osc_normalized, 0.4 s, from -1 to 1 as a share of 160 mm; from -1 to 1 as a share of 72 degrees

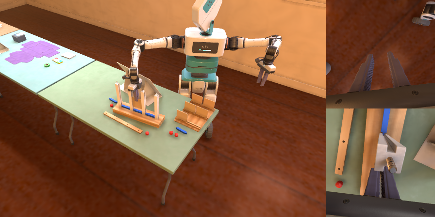R 464 -526 178, 0 1 -100, -93 37 1, 5. L 430 400 364, 0 0 -100, -92 -39 0, 32. Base. Camera 1855 -226 1334, -75 -5 -66, -7 100 1

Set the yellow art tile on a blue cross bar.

[-0.001, -0.001, -0.154, 0.000, 0.000, 0.000, 1.00, 0.000, 0.000, 0.000, 0.000, 0.000, 0.000, 0.50, 0.000, 0.000, 0.000]
